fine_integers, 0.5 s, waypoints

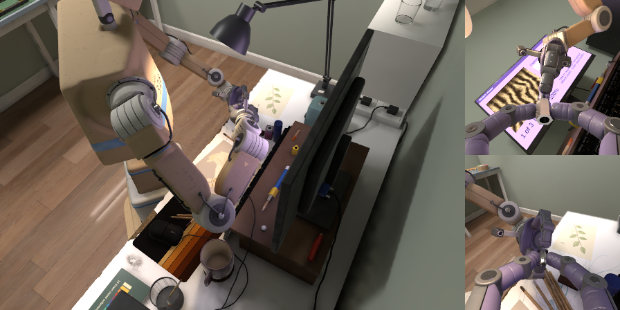R 363 -72 222, 28 86 -42, 93 -36 -11, 3, tips 0 -10 146, 0 10 146. L 373 -53 211, 2 -88 47, -45 -43 -78, 12, tips 0 16 130, 0 -12 131. Base. Camera 78 -846 1020, 18 58 -79, 94 -33 -3
36301,-7156,22154,-18463,-11729,-10787,334,0,-974,14573,0,1020,14621,37322,-5348,21057,3562,-13944,23519,1220,0,1642,12988,0,-1238,13072,0,0,0

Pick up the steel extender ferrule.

36307,-7152,22173,-18462,-11727,-10789,0,0,-72,14196,0,-401,13993,37307,-5368,21041,3561,-13952,23515,3059,0,2396,13010,0,-2311,13100,4,-20,4
